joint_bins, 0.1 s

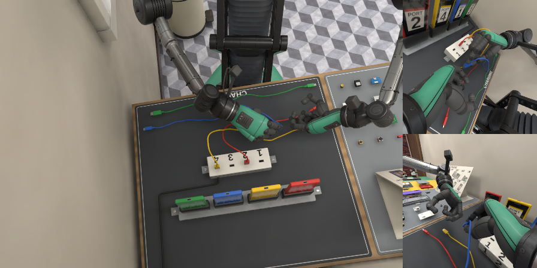R joints 14 15 -38 87 78 -42 -29, 402 94 120, -19 64 -74, 70 62 35, 0, tips 15 36 124, 16 54 126, 6 45 63, -10 43 56, -22 42 51. L joints 16 44 -34 82 104 -76 2, 337 152 118, -71 -60 -37, -70 55 45, 16, tips 17 -25 106, 17 -68 108, 6 -43 74, -10 -41 65, -21 -39 59. Torso joints 390. Base. Camera 771 2 1021, -34 -13 -93, -10 99 -10

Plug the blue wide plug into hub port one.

129 128 126 133 99 127 157 0 128 128 128 128 128 128 128 128 128 128 128 128 128 128 128 124 129 128 126 133 122 124 41 128 128 128 128 128 128 128 128 128 128 128 128 128 128 128 128 128 128 128
